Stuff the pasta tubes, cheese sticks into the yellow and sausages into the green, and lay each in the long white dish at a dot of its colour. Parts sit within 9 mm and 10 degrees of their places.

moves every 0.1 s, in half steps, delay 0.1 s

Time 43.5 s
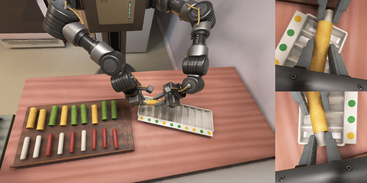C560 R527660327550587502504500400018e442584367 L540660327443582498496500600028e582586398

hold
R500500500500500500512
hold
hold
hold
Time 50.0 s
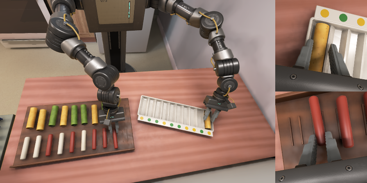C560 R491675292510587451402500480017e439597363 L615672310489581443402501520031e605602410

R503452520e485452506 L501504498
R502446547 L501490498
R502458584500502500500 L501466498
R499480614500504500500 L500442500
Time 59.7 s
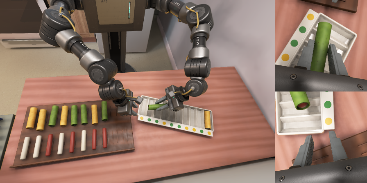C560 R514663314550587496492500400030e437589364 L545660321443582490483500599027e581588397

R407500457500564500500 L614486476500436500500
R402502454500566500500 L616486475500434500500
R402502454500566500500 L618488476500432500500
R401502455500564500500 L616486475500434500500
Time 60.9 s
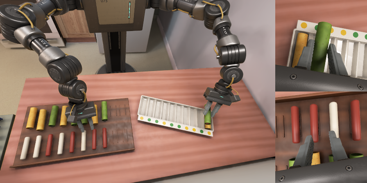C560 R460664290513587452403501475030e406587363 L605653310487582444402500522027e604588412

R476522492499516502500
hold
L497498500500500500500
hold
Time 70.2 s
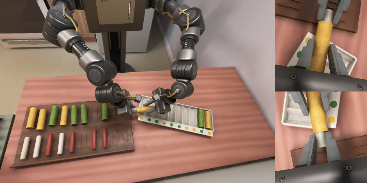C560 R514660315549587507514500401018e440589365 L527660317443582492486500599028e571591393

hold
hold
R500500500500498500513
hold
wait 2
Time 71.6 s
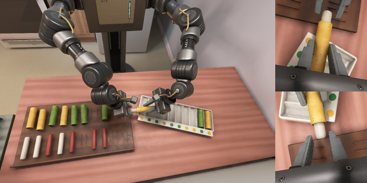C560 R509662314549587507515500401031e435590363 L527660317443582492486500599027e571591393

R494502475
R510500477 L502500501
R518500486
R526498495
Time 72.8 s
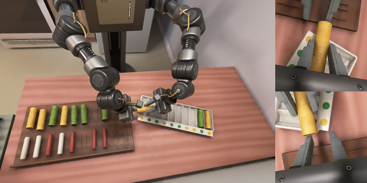C560 R515662311550587507514500401031e445594365 L529660317443582492486500599027e572591393

R397498467500554500500 L594490491500454500500
R385498463500564500500 L607488488500444500500
R381498462500566500500 L611486489500440500500
R379502461500568500500 L614486488500438500500
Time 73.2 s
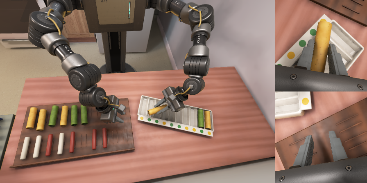C560 R497663305549587492485500401031e424590362 L545659316447582478461500592027e585589399

R379502461500568500500 L615486487500438500500
R376502459500568500500 L617486488500438500500
R376500462500568500500 L616486490501438498500
R375502460500568500500 L617488491500436500500
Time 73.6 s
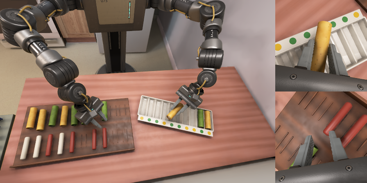C560 R475663297541586472444500417031e403590362 L566656314460582459428500569027e598588407

R375502463500568500500 L613488490500438500500
R375502463500568500500e456496512 L609490492500442500500
R378502466502568501500 L590490493500454500500
R380502467500564500500 L564492495500466500500
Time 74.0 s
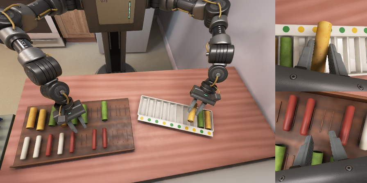C560 R451663290525586457413500450031e391591364 L588654312479582446406500535027e604588412

R400508472500554500500 L538494499500480500500
R433520482500534500500
R469522491502518501500
hold
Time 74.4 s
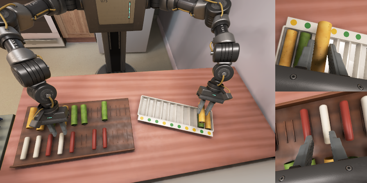C560 R432665285509587451401501483031e387592365 L597653312488582444402499520027e606588413

hold
R500500503 L500500500
hold
R499502502 L500502500
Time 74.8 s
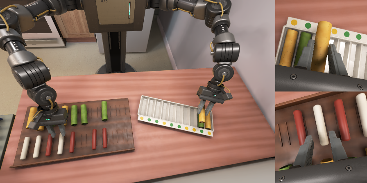C560 R431666285507587451401500486031e388593365 L597653311488582444402499520027e605588413

R500508500 L500510503
R500516500 L501524506
R500520500 L501548508
R500522500 L501570508501500498500
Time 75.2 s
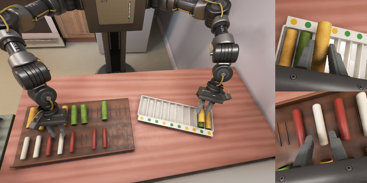C560 R431668285507587451401500486031e388594365 L597655312488582444402500520027e606589413

R498520499 L502578507
R500522500 L501572506
R497522500 L500556503
R499520502 L499538502
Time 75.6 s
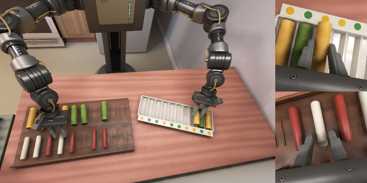C560 R430672284507587451401500486031e388596365 L597669313489582444402500520027e608596413

R499514502 L500522500
R500508500 L499510502
R500504500
hold
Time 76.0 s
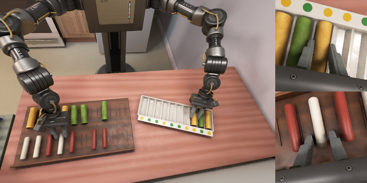C560 R430675285507587451401500486031e387598364 L597674313489582444402500520027e608599412

L500500500
R500500500497500500484 L500500500500500500505
hold
hold
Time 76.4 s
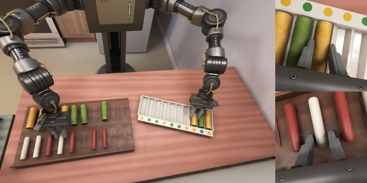C560 R430675284507586450401500486020e387598364 L597674313489582444402500520031e608599412

hold
R502492501
R502480501
R500460510 L502494501
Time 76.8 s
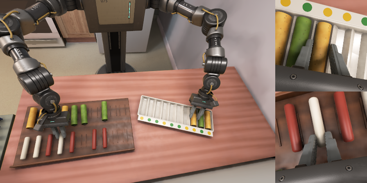C560 R430675285507586450401500486017e387598364 L597674313489582444402500520031e608599412

R500444527 L502484501
R501444558 L502464501
R503466595e451466525 L499444502
R502488620e443476529 L499440502
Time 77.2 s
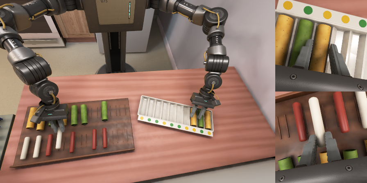C560 R431666292507586450401500486017e383593367 L597670313489582444402500520032e608598413

R502500630e446482529 L497450500
R502502627503502500500e456488525 L500470500
R504502618e470486520
R504502598
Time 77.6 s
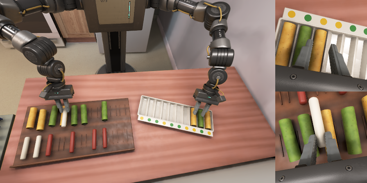C560 R431665315507586450401500487017e373589372 L597662313489582444402500520032e608592414

R503502570
R500502540
R500502517
hold
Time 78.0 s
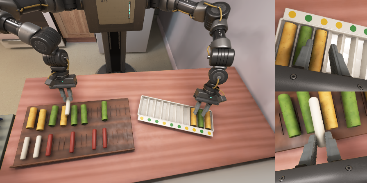C560 R431665327507586450401500487017e370587374 L597662313489582444402500520032e607592414

hold
hold
R493498512 L482498501500506500509
R485498526 L460496503500514500500
R470498553 L433492502499524502500
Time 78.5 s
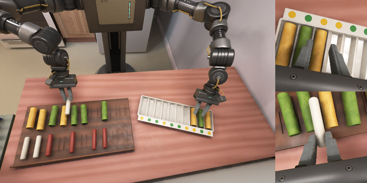C560 R431665328507587451401500487017e370587374 L597662313488582444402500521032e607592414

R461504571 L420490503499528502500
R461522571 L412488504500532500500
R471542556e473520512 L410488502500534500500e476482485
R483550530 L410490502500534500500
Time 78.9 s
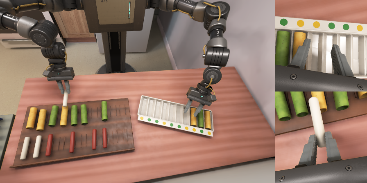C560 R425666339507586450401500487017e363588378 L583660314479582447407500537041e605591412

R493542510 L413494502500534500500
R500524493 L412492504500534500500
R503508482 L414490505500534500500
R507498468 L412490507500534500500
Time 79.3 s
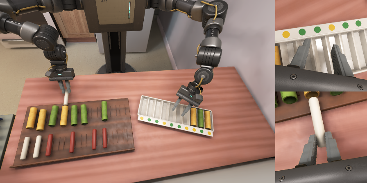C560 R423674342507587451401500487017e362592378 L566659314468582453418500557041e600588409

R507498458 L414490505500534500500
R509500449 L412490504500534500500
R507500448 L412490504500532500500
R507498448 L412492507499532502500
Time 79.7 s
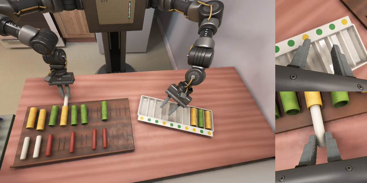C560 R424674335506587451401500487017e363593377 L550657315458582461432500574041e593587404

R505498451 L412492507499534502500
R505498461e509496494 L414492508500534500500
R504496471 L415490506500534500500
R502482484 L414490505500534500500
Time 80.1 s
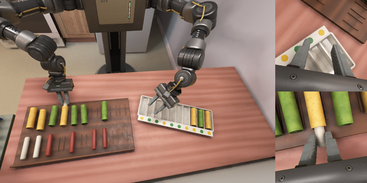C560 R425674326507587451401500487017e365594376 L533655316450582471450500587041e584586399

R502464494498498499500 L414490505500534500500
R511442498498490499500 L415490506500532500500
R525432496500480500500 L416490509500532500500
R550446493499460502500 L416490509500534500500
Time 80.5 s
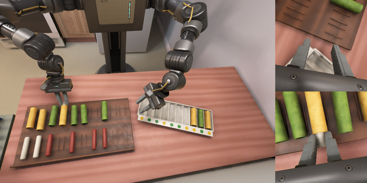C560 R426669324508587451401500485017e365591376 L517654317446582483470500595041e571586394

R573472490499444502500 L418490506500532500500
R584492488500434500500 L429492504500528500500
R585496487500432500500e522508484 L443494502500522500500
R583496490500432500500e529504482 L470498503
